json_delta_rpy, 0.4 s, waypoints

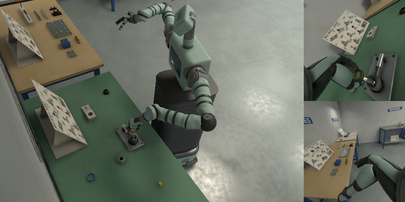R 358 -459 1148, 78 9 -62, 1 -99 -13, 81, tips 13 -10 103, 18 89 104, 3 90 105. L 448 317 959, 3 0 -100, -97 25 -3, 27, tips 12 -19 104, 20 -58 105, 5 -59 105. Base. Camera 717 1206 2235, -25 -62 -74, -95 30 8

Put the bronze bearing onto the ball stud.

{"right": {"position": {"x": -0.1, "y": 0.0, "z": 0.0}}, "left": {"position": {"x": -0.3, "y": 0.7, "z": -41.6}, "rotation": {"roll": -0.3, "pitch": -0.3, "yaw": 0.0}, "grip": 0.14, "thumb": {"thumb_x": 0.9, "thumb_y": -11.7, "thumb_z": -2.8}, "index": {"index_x": -0.8, "index_y": 5.5, "index_z": -1.1}, "middle": {"middle_x": -0.1, "middle_y": 6.0, "middle_z": -2.0}}, "base": {"forward": 0.0, "left": -0.1, "turn_left": 0.0}}
